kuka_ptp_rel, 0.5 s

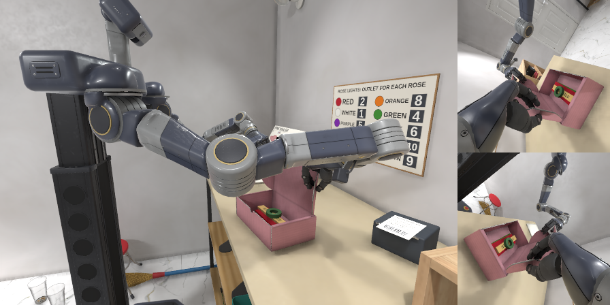R joints 30 76 -55 31 111 -109 -124, 578 -198 184, 16 46 -87, -59 75 30, 6, tips 15 35 125, 23 57 126, 6 56 126, -10 40 66, -22 39 59. L joints 46 54 -63 95 92 -69 -70, 504 65 185, 37 -33 -87, 13 95 -30, 13, tips 15 -30 124, 23 -60 125, 7 -58 125, -10 -40 66, -21 -39 60. Torso joints 565. Base. Camera 275 -779 414, 11 97 -21, 99 -11 -2

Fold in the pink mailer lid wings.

R: GRIP(0.0)
R: SET_thumb({thumb_x 3.3, thumb_y 23.4, thumb_z -11.1})
R: SET_index({index_x -2.1, index_y -11.5, index_z -5.5})
R: SET_middle({middle_x -0.6, middle_y -10.9, middle_z -6.9})
R: SET_ring({ring_x 0.0, ring_y 0.0, ring_z -3.2})
R: SET_little({little_x 0.8, little_y 0.0, little_z -3.8})
L: GRIP(3.4)
L: SET_thumb({thumb_x 0.1, thumb_y -1.5, thumb_z 0.2})
L: SET_index({index_x 0.1, index_y 7.3, index_z 0.2})
L: SET_middle({middle_x 0.1, middle_y 2.9, middle_z 0.3})
